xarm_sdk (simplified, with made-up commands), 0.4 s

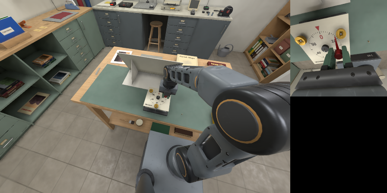R 382 144 131, 1 -1 -100, 0 -100 1, 21. Camera 9 184 630, 55 14 -83, 25 -97 0
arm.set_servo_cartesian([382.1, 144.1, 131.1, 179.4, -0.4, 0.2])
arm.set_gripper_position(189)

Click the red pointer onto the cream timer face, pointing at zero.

arm.set_servo_cartesian([380.0, 187.9, 124.0, 179.7, -0.3, 0.2])
arm.set_gripper_position(122)
